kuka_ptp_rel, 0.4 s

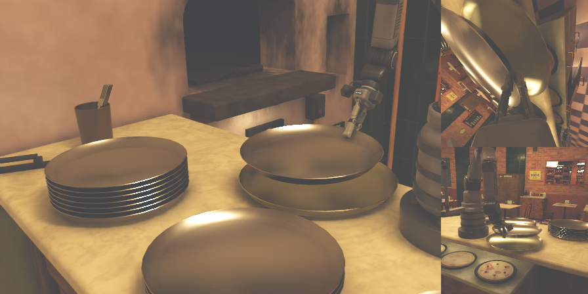R joints 46 57 112 -140 -47 -70, 288 -166 87, 6 63 -78, -22 -75 -62, 5. Camera -152 772 420, 63 -70 -33, -75 -66 -5

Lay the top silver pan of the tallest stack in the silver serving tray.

PTP_REL {A1 0.84, A2 3.50, A3 -2.80, A4 -2.24, A5 0.34, A6 -0.67}
GRIP(0.0)
